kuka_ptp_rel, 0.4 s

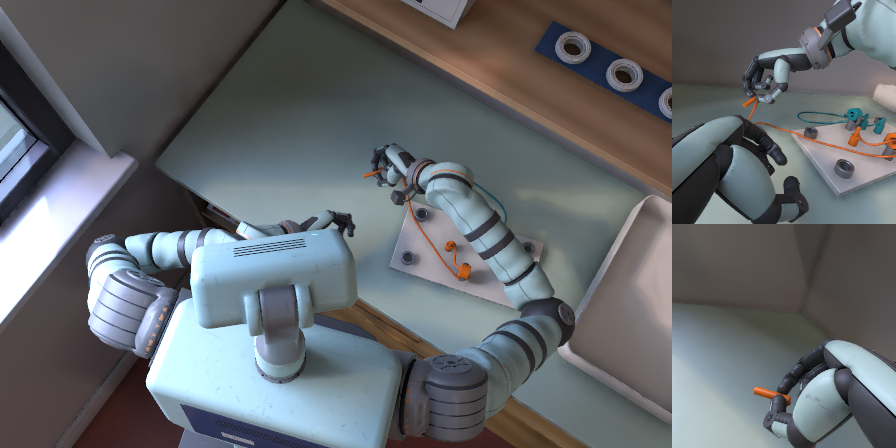R joints 46 42 -37 110 77 -65 56, 493 -36 87, -17 48 -86, 88 47 8, 0, tips 15 30 90, 16 45 92, 6 37 53. L joints 27 37 -51 138 31 -66 110, 344 -27 77, -9 -78 -62, -99 11 0, 8, tips 15 -25 90, 15 -54 92, 6 -36 62. Torso joints 199. Base. Camera -49 -103 1342, 32 8 -95, 27 -96 1

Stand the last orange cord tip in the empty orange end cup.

R: PTP_REL {A1 -9.21, A2 14.39, A3 3.94, A4 10.21, A5 18.51, A6 1.87, A7 -24.33}
